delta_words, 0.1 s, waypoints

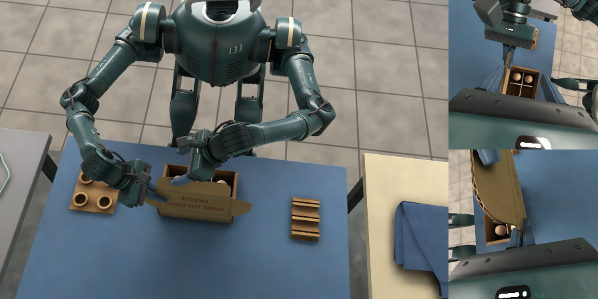R -127 1038 406, 64 77 -7, -11 0 -99, 3. L -77 935 447, -63 78 6, 11 1 99, 75. Base. Camera 1189, 3 88 47, 100 -4 0

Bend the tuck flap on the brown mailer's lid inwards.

R left 1 near 1 cw 1 open 1 L right 2 down 11 away 17 tipaway 1 ccw 1 tipright 1 close 1 B500500500
